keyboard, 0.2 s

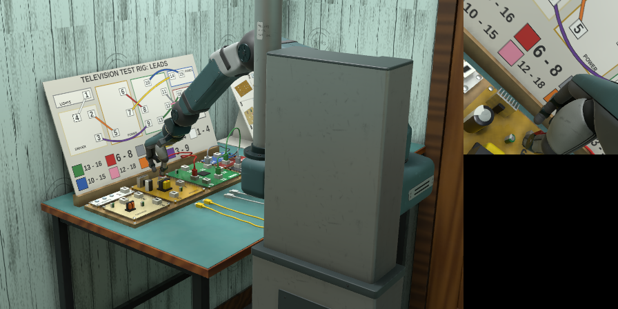R -215 640 1811, 1 99 14, -73 -8 67, 9, tips 15 30 124, 15 64 125, 6 44 77. Base. Camera 698, 0 31 95, 100 0 0

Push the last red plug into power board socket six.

> a5 r29 s6 k1 q1 l1 x1 middle 0 0 -1
